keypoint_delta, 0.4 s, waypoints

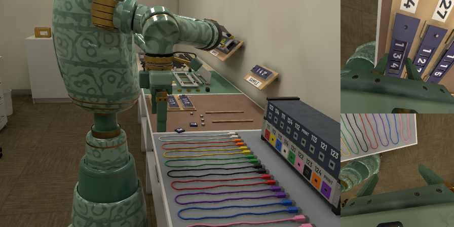R -21 268 702, 0 100 0, 15 0 -99, 110. L -54 505 1656, 1 100 0, 99 -1 14, 47. Base. Camera 557, 1 34 94, 100 -3 0

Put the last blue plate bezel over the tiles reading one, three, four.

R500500500 L501511499492500499508499501 B500500500
